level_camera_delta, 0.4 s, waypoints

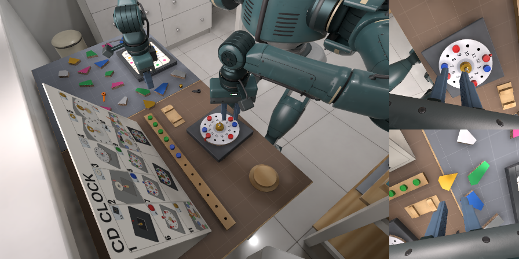R -182 476 546, 0 100 1, -42 -1 91, 25. L 70 479 391, 0 100 -1, -100 0 2, 21. Base. Camera 1332, -5 81 58, 100 6 0

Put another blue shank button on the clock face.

R500501500 L409493451500554500504 B500500500
